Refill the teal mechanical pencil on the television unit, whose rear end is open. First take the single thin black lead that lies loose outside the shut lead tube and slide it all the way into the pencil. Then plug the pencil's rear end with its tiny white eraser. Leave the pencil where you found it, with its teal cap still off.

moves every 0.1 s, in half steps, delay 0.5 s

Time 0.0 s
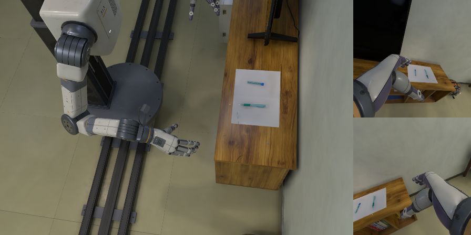C563 R474792378560567544566490425096t515488623i521606624m504606625r487607622l472604602e362801406 L498782514510557418401508493096t515512623i521394624m504394625r487393622l472396602e404793592

hold
Rm500498500
Ri498500500m500481499r500489501l500498501
Ri496500500m500456485r500458494l502476507
Ri495500500m502445462r502437467l506446496
Rm502460457r503451448l507440468
Ri498500500m502484470l505463455
Rm501496488l501490466
Rm500499494l500500486
Rt500501500i500499500m500500495r500500495l500501494
R508496499t500512501i500489501
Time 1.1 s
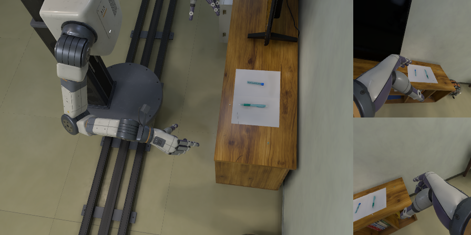C563 R474792378560567544565490425073t515488623i516604624m505547590r489542590l477549596e362801406 L498782514510557418401508493096t515512623i521394624m504394625r487393622l472396602e404793592

R522492495t500515501i500487501
R524492496t500513499i500485495
R514496499t500511493i500486487
Rt501513484i501487483
Rt501510485i501490489
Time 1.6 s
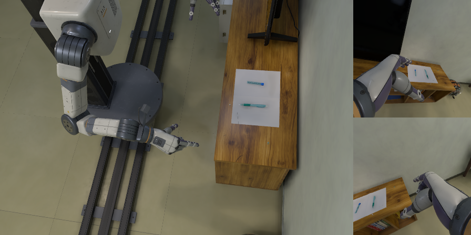C563 R475792378560567544565490425066t515492624i515601625m506544574r490540567l479539560e362802405 L498782514510557418401508493096t515512623i521394624m504394625r487393622l472396602e404793592

Rt501510489i501490495
Rt501511496i501490499
R500506500t501512499i502488500e500506500 L500506500e500506500
R500520500t500509500i501488500e500518500 L500518500e500518500
R500534500i500495500e500534500 L500534500e500534500
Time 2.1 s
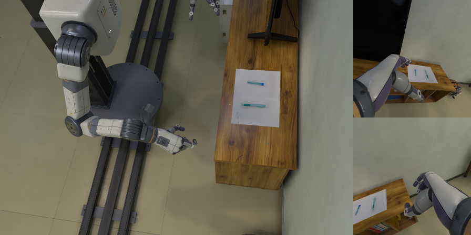C563 R478791377560567544566490425031t517515610i516577609m506544574r490540566l479539560e366802403 L498782514510557418401508493096t515512623i521394624m504394625r487393622l472396602e404793592

R500546500t500504500i500495500e500544502 L500546500e498544500
R500556500t500506500e498546506 L500556500e494546498
R500552500t500502499i500498499e498544504 L500552500e496544500
R500548500t501502497i502493497m500500499r500501498l500500499e498544502 L500548500e498544500
R500542500t501508495i502488494m500500497r500500497l501500497e500544498 L500542500e500544500
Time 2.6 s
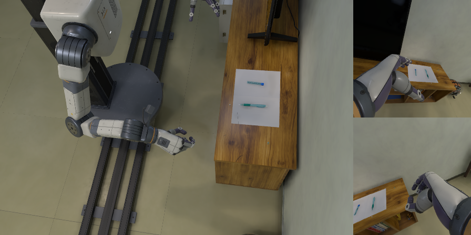C563 R478795377560567544566490425008t517529607i518561608m506544574r490540566l479539560e366805404 L498786514510557418401508493096t515512623i521394624m504394625r487393622l472396602e404796592

R500542500t500503501i500500501m500500501r500500501l501500500e500544498 L500542500e500544500
R500544500t500502501i500501501m500500501r500500501e500544500 L500542500e500544500
R500542500i499506503m500500502r500500502e500544500 L500542500e502544500
R500542500t500499501e500544500 L500542500e500544500
R500540498t500499501e500542498 L500540500e502542500
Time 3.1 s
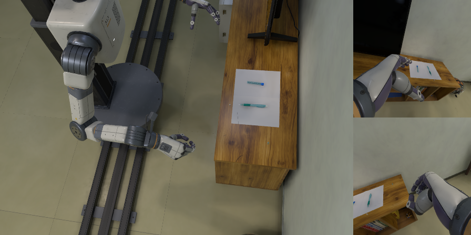C563 R478808377560567544565490425000t518535604i519552605m506544572r490540565l479539559e365817404 L498799514510557418401508493096t515512623i521394624m504394625r487393622l472396602e403808592

R500540498e500542498 L500540500e502542500
R500532500e502542494 L500532500e506542502
R500518500e504530494 L500518500e508530502
R500506500
hold
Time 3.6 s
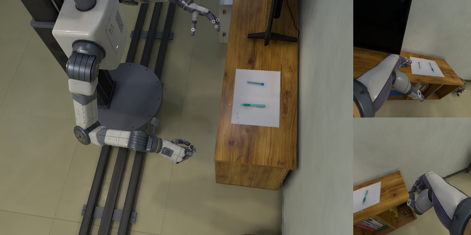C563 R478819377560567544565490425000t518537606i519557608m506543574r490540566l479539560e365828404 L498810514510557418401508493096t515512623i521394624m504394625r487393622l472396602e403819592

L500502500
hold
hold
R511500513494494504500
R524500526488486505500
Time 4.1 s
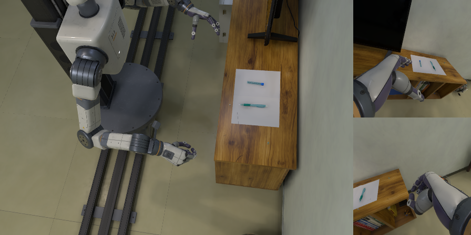C563 R478823377560567543565490425000t518537606i519557608m506543574r490540566l479539560e366834403 L498814514510557418401508493096t515512623i521394624m504394625r487393622l472396602e405825592

R540500539481480509500
R547500545479476511500
R549498549477476511500
R549500549475476510500
R551500551475474512500
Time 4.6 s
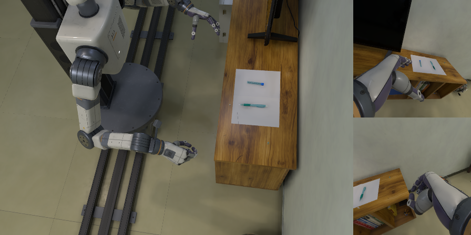C563 R480823380557570543569488429000t518537606i519557608m506543574r490540566l479539560e368834401 L498815514510557418401508493096t515512623i521394624m504394625r487393622l472396602e404825592

R551500551477474513500
R549500551477474511500
R549500551477474511500
R551500551475474512500
R553502551475474510500
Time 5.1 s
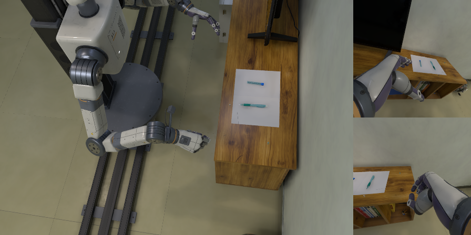C563 R492824392540583538584483449000t518537606i519557608m506543574r490540566l479539560e382831391 L498815514510557418401508493096t515512623i521394624m504394625r487393622l472396602e404825592

R553506553477474511500
R553510553477474511500
R557516554477476511500
R561526554477476511500
R559546550481480509500
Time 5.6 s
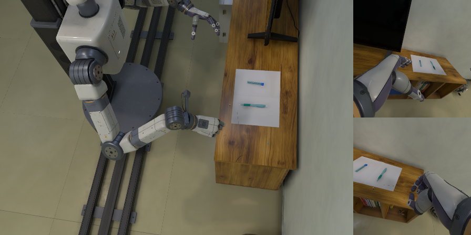C563 R505825405522594526595485474000t518537606i519557608m506543574r490540566l479539560e401826385 L498815514510557418401508493096t515512623i521394624m504394625r487393622l472396602e404825592

R558564542486484507500
R548576529
R539574516498498500500
R528564508
R518546505
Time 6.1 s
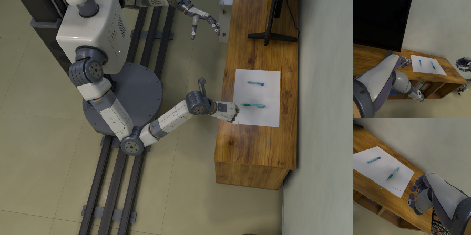C563 R520831418509599510600492497000t518537606i519557608m506543574r490540566l479539560e421821390 L498815514510557418401508493096t515512623i521394624m504394625r487393622l472396602e404825592

R508524502
R502508500
hold
R500500500
R500502500
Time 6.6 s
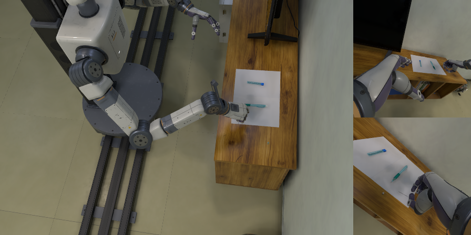C563 R529848422506600507600494502000t518537606i519557608m506543574r490540566l479539560e425823396 L498815514510557418401508493096t515512623i521394624m504394625r487393622l472396602e404825592

R500508498
R498516496
R496518496
R496518496
R498516498
R500514500
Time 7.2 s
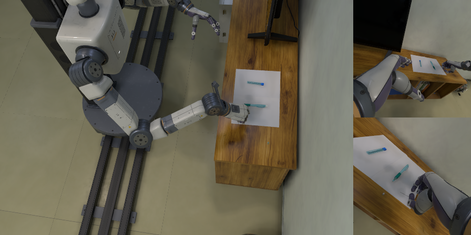C563 R529849422507600507600493501000t518537606i519557608m506543574r490540566l479539560e425823397 L498815514510557418401508493096t515512623i521394624m504394625r487393622l472396602e404825592

hold
R500502500
hold
hold
hold
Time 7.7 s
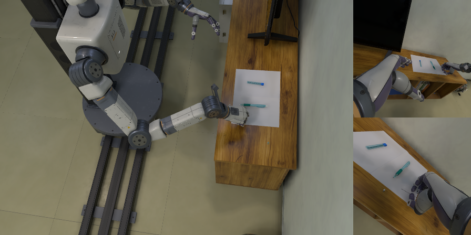C563 R529854422507600507600493501000t518537606i519557608m506543574r490540566l479539560e423824397 L498815514510557418401508493096t515512623i521394624m504394625r487393622l472396602e404825592

hold
R500502500
hold
hold
hold
R500502500
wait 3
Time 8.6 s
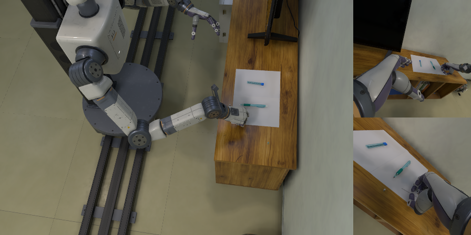C563 R529854422507600507600493501000t518537606i519557608m506543574r490540566l479539560e423824397 L498815514510557418401508493096t515512623i521394624m504394625r487393622l472396602e404825592

R500502500
hold
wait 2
R500502500
hold
hold
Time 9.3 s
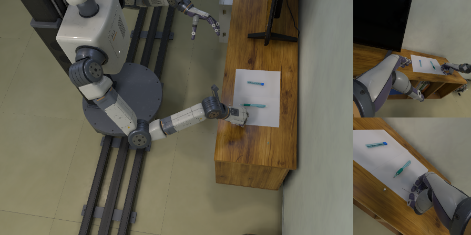C563 R529855422507600507600493501000t518537606i519557608m506543574r490540566l479539560e423824397 L498815514510557418401508493096t515512623i521394624m504394625r487393622l472396602e404825592

hold
hold
R500502500
hold
hold
R500502500
hold
hold
R500500500
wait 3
Rt500500501
hold
hold
R500502500
hold
R500504500
hold
hold
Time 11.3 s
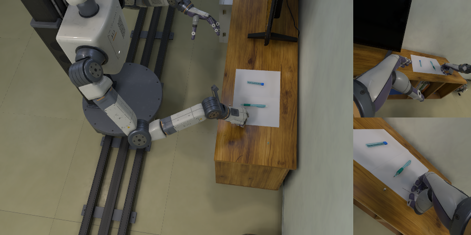C563 R529855422507600507600493501000t517537606i519557608m506543574r490540566l479539560e423825397 L498815514510557418401508493096t515512623i521394624m504394625r487393622l472396602e404825592

Rt499500500
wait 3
Rt500504500i500495500
hold
Ri501495500
Rt501503500i501495499
Rt501503500i501495499
Rt501500500i500499499
Rt501503498i501496497m500500499r500500499l500500499
Rt501506497i501494496m500500497r500500497l500500497
Rt501506497i501493496
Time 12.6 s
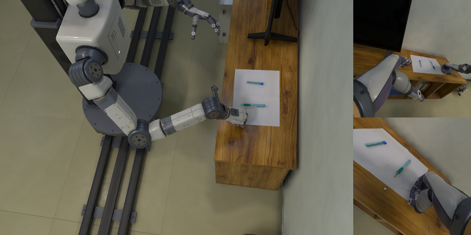C563 R529855422507600507600493501000t517541606i519552608m506543574r490540566l479539560e423825397 L498815514510557418401508493096t515512623i521394624m504394625r487393622l472396602e404825592

Rm500500497r500500497l501500497
Rm500500497r500500497l501501497
Rm500500497r500500497
hold
Rm500500497r500500497l500500498
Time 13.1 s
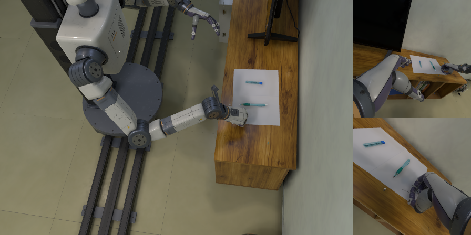C563 R529855422507600507600493501000t517541606i519552608m506543571r490540564l479539557e423825397 L498815514510557418401508493096t515512623i521394624m504394625r487393622l472396602e404825592

hold
Rm500500497r499501497l500500498
hold
Rm500501498l500501499
R500502500
R500500500m500501498r500502499l500501499
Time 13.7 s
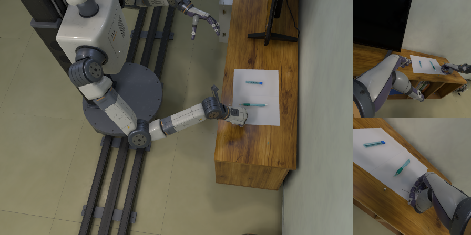C563 R529855422507600507600493501000t517541606i519552608m506544567r491540559l479540553e423825397 L498815514510557418401508493096t515512623i521394624m504394625r487393622l472396602e404825592

hold
R500498500
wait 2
R500496500
hold
R500496500
R500494500
R500492500
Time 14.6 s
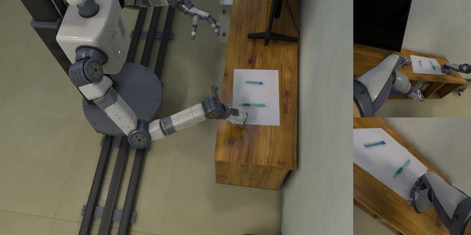C563 R529855422507600507600493501000t517541606i519552608m507545562r490542556l478541551e423825397 L498815514510557418401508493096t515512623i521394624m504394625r487393622l472396602e404825592

R500492500
R500492500
R502488500
R502484500
R500480500
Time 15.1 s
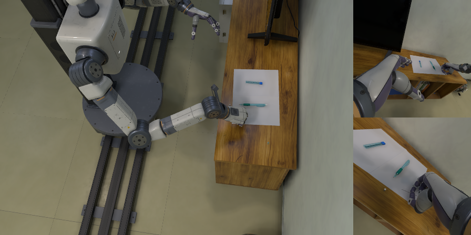C563 R529854422507600507600493501000t517541606i519552608m507545562r490542556l478541551e423824397 L498815514510557418401508493096t515512623i521394624m504394625r487393622l472396602e404825592

R500480500
R500484500
hold
hold
R500500500
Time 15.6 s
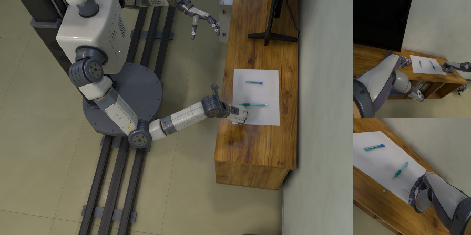C563 R529851422507600507600493501000t517541606i519552608m507545562r490542556l478541551e424824396 L498815514510557418401508493096t515512623i521394624m504394625r487393622l472396602e404825592

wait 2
Li498500500m500512501r500507501l500501500
Li496500500m500543488r500533498l502518507
Li495500500m502558464r502561474l505549500
Lm502542455r502554453l507562474
Li498500500m502518467r504529453l505542454
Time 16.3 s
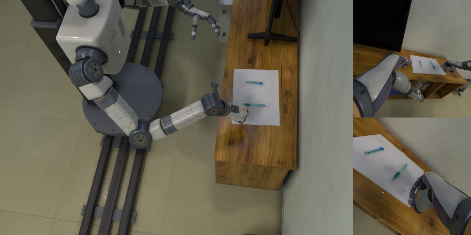C563 R529848422507600507600493501000t517541606i519552608m507545562r490542556l478541551e425823396 L498815514510557418401508493096t515512623i521394624m504394625r487393622l472396602e404825592

Lr502506474l502513462
Lm500502493r500501491l501500483
Lr500500495l501500494
R496490500 Lt500490501i500510501m500500497r500499496l501500496
R490470501 Lt500488501i500511501
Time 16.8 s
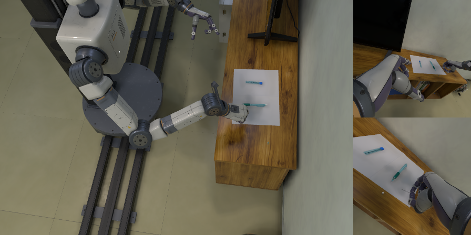C563 R529848422507600507600493501000t517541606i519552608m507545562r490542556l478541551e425823396 L498815514510557418401508493072t515512623i516396624m506454585r490458585l478457590e404825592

R486444503498500498500 Lt500487500i500513499
R481422509496498498500 Lt500490496i500513489
R479412515490496493500 Lt500489490i500515483
R481410521481494489500 Lt501488484i501511486
R482418527473492484500 Lt501490486i501510493
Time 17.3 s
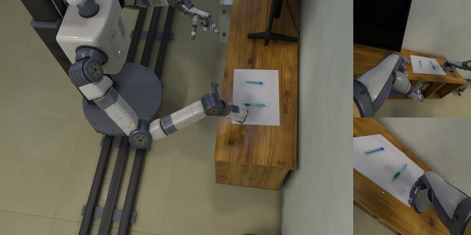C563 R528847422506600507600493501000t517541606i519552608m507545562r490542556l478541551e424823395 L498815514510557418401508493062t515506624i515401625m506457575r490460567l479461560e404825592

R486424529471492484500 Lt501488492i501510498
R488432531469492482500 Lt500490497i501512499
R490436531469490482500 Lt501489499i501505500
R490438529469490482500 Lt501492500i501504500
R492440528471492482500 Li500502500
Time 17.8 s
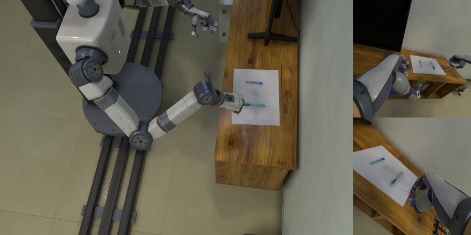C563 R524826425513599497599487505000t517541606i519552608m507545562r490542556l478541551e428819393 L498815514510557418401508493031t516486612i516423609m506456575r490460566l479461559e404825592

R490442529471492482500 Lt500503499i501506498m500500499r500500499
R490442529469490482500 Lt500504500i500501500m501500500r499500500
R492444528471490484500 Lt500500499i500503499m500500499
R492448526473492484500 Lt500491497i501507497m500500498r500500498l500500498
R493456524479494487500 Lt500498500i500500501m500500501r501500500l500500501
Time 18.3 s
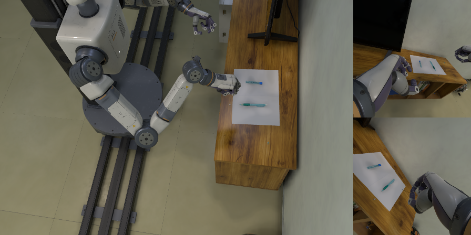C563 R521809432530591472595474519000t517541606i519552608m507545562r490542556l478541551e434815393 L498815514510557418401508493010t517471607i518435608m506457574r490460566l479461559e404825592

R495466518483494489500 Lt500499501i499496502m500500501r500500501l500500501
R497478510488496493500 Li499495502
hold
hold
R500500500
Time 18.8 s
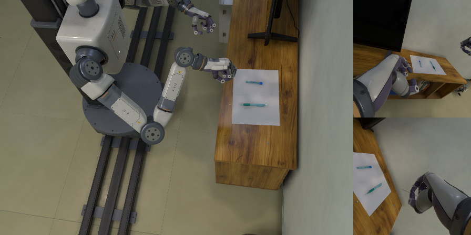C563 R520793438546576454588467533000t517541606i519552608m507545562r490542556l478541551e440810394 L498815514510557418401508493004t518468605i519442605m506457573r490460565l479461558e404825592

hold
B500497498
B500487492
B500472484
B500458475
B501448469
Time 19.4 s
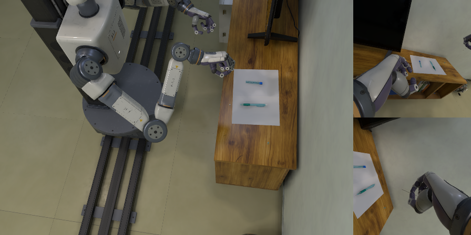C563 R519789440550571450586466538000t517541606i519552608m507545562r490542556l478541551e442808395 L498815514510557418401508493007t518469606i518437608m506457574r490460566l479461560e404825592

B503442465
B504440464
B505445467
B506454472
B505467480
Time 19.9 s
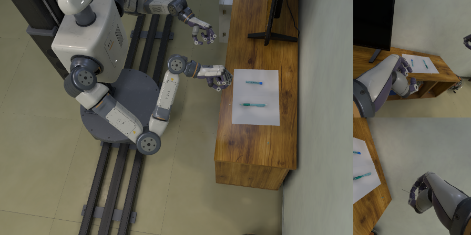C563 R513789415546571446589466532000t517541606i519552608m507545562r490542556l478541551e432808375 L496815490505557418400508500007t518469606i518437608m506457574r490460566l479461560e409825574

B503481488
hold
hold
hold
hold
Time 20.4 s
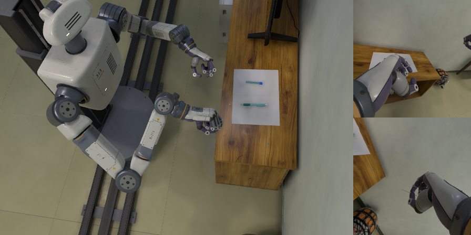C563 R501790372540571442591466522000t517541606i519552608m507545562r490542556l478541551e416808342 L493815449495557418401508511007t518469606i518437608m506457574r490460566l479461560e415825543

hold
hold
L508502499504492504500
L516504497508484506500
L524506494511476511500
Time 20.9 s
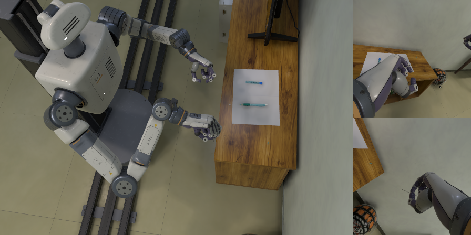C563 R500789371540571441592466521000t517541606i519552608m507545562r490542556l478541551e416808341 L493815447495557418401508512007t518469606i518437608m506457574r490460566l479461560e416825541

L530508494515470513500
L535508492517466515500
L535508492517466513500
L535508492517468513500
L535510492517468515500
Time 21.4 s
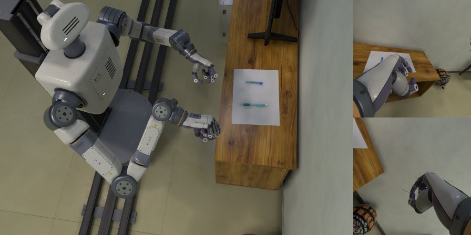C563 R500789370540571441592466521000t517541606i519552608m507545562r490542556l478541551e416808340 L496816447500561420400503502007t518469606i518437608m506457574r490460566l479461560e418828536

L535510492517466515500
L535508492517466515500
L535508492517468515500
L535510490519468515500
L535510490519468513500
